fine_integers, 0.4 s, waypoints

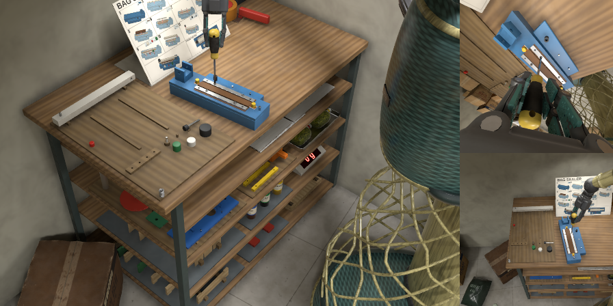R 624 -449 220, 3 42 -91, -100 4 -1, 31. Base. Camera 601 1130 1276, -1 -71 -70, -100 1 0
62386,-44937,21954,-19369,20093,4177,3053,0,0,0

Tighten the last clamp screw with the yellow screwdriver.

61386,-44924,21554,-13545,24032,3018,0,-3,7,-4
